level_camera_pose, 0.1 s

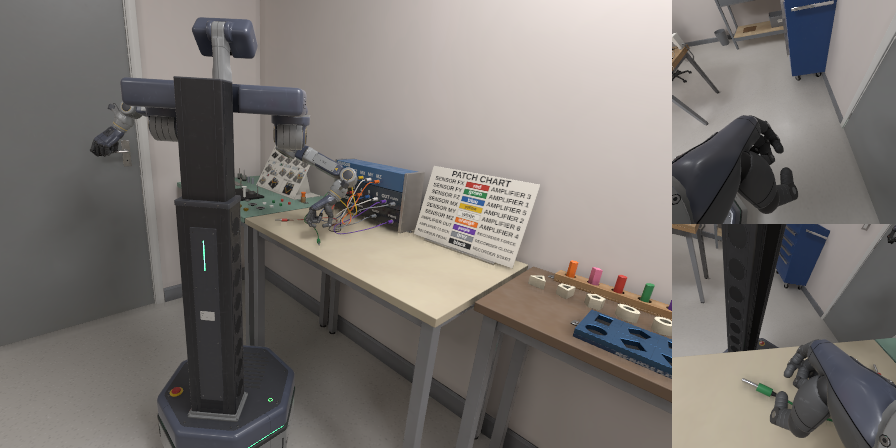R -39 446 1319, 3 95 -30, -100 0 -10, 11, tips 17 28 106, 18 65 108, 6 44 74, -10 40 66, -21 39 59. L -980 248 1552, -26 90 35, 53 -17 83, 11, tips 17 -28 107, 17 -66 107, 6 -43 74, -10 -41 66, -22 -39 59. Base. Camera 496, 2 30 95, 100 -6 0
R490612580503595470400500490011t500500500i500500500m500500500r500500500l500500500 L255562638474590535553483583011t500500500i500500500m500500500r500500500l500500500 B500500500

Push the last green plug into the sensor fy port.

R490613579503595470400500490011t499500500m499500500l500501500 Lm500500501r500500499l500501500
